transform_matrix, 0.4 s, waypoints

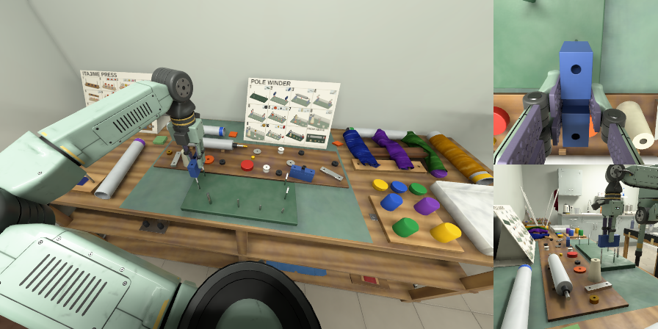R 642 189 141, 0 -1 -100, 12 99 -1, 23. Base. Head 2 45. Camera 237 3 530, 71 2 -71, 3 -100 0
matrix: -0.993 0.116 0.001 0.642 0.116 0.993 -0.007 0.189 -0.001 -0.007 -1.000 0.141; gripper: 0.023
base: 0.000 0.000 0.000
head: 0.032 0.785

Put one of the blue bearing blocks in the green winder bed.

matrix: -0.993 0.117 0.002 0.642 0.117 0.993 -0.004 0.189 -0.003 -0.004 -1.000 0.117; gripper: 0.000
